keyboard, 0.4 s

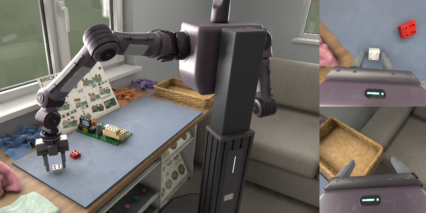R 391 525 1608, -7 74 67, 99 -1 11, 110. L -387 648 858, 0 100 0, 93 0 38, 48. Base. Camera 683, 1 41 91, 100 -3 0

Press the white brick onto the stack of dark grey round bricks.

L> f3 x37
